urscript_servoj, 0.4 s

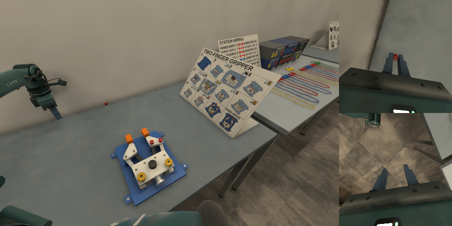R joints 103 77 -88 117 -81 102 -69, 370 -350 199, 0 0 -100, 94 34 0, 44. L joints 83 68 -92 44 -86 83 -57, 450 647 60, 0 0 -100, -55 -83 0, 14. Torso joints 347. Base. Head 15 40. Camera 112 22 485, 74 19 -65, 25 -97 0
servoj([1.7922, 1.3469, -1.5290, 2.0441, -1.4069, 1.7806, -1.2060]) # right
rq_move(153) # right
servoj([1.4509, 1.1822, -1.5973, 0.7697, -1.5035, 1.4402, -1.0012]) # left
rq_move(223) # left
set_torso([0.347])
set_base([0.000, 0.000, 0.0000])
set_head([0.2549, 0.7011])

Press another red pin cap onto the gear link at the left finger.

servoj([1.5592, 1.3291, -1.5665, 1.1901, -1.5680, 1.5660, -0.7196]) # left
rq_move(239) # left
set_base([0.000, 0.000, 0.0003])
set_head([0.2537, 0.7011])
